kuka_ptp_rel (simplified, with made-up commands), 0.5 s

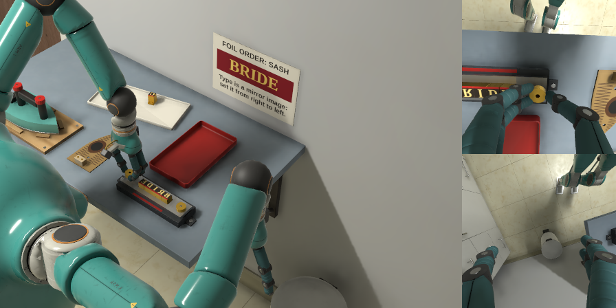R joints 100 113 -60 119 116 -100 -55, 351 -396 220, 0 0 -100, 0 100 0, 126, tips 0 -75 146, 12 74 147, -12 74 147. L joints 159 40 -145 127 -51 30 171, 368 116 54, -1 0 -100, -26 97 0, 16, tips 0 17 145, 12 -16 147, -12 -17 147. Torso joints 431. Base. Camera -139 -946 1207, 46 57 -68, 80 -61 3

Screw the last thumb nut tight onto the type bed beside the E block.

R: PTP_REL {A1 -0.01, A2 -0.08, A3 0.00, A4 -0.05, A5 -0.03, A6 -0.02, A7 0.02}
L: PTP_REL {A1 -0.64, A2 -0.92, A3 -0.40, A4 -0.07, A5 -0.45, A6 -1.19, A7 0.47}
L: GRIP(1.4)
L: SET_thumb({thumb_x 0.0, thumb_y 1.1, thumb_z -0.1})
L: SET_index({index_x 0.0, index_y 1.0, index_z -1.4})
